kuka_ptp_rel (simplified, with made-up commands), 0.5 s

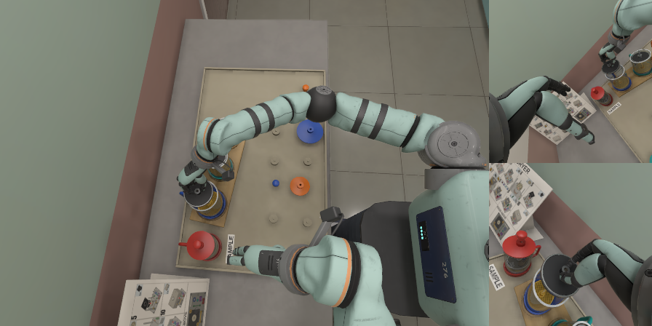R joints 80 42 -44 66 100 -82 43, 652 -128 1108, -9 24 -97, 94 34 0, 4, tips 13 28 104, 13 52 105, 6 37 53. L joints 136 51 -88 94 130 -99 102, 466 34 1311, 0 0 -100, -100 0 0, 81, tips 13 10 103, 18 -89 104, 3 -90 105. Torso joints 284. Base. Camera 462 37 1854, 8 -31 -95, -100 -7 -7

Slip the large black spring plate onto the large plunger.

R: PTP_REL {A1 -1.14, A2 0.10, A3 -0.29, A4 1.27, A5 -1.74, A6 1.30, A7 -0.08}
R: GRIP(0.0)
R: SET_middle({middle_x 0.0, middle_y 0.5, middle_z 1.5})
